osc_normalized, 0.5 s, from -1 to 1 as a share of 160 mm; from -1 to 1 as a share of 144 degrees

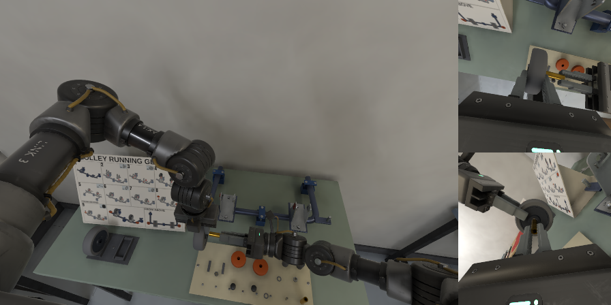R 380 67 165, 3 100 -4, 70 -5 -71, 13. L 380 138 198, 0 0 -100, -1 -100 0, 30. Base. Camera 130 12 816, 68 10 -73, 15 -99 0

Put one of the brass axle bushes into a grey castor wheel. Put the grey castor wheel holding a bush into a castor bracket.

[-0.008, 0.055, 0.003, -0.020, 0.001, -0.016, 1.00, 0.000, 0.000, 0.000, 0.000, 0.000, 0.000, 1.00, 0.000, 0.000, 0.000]
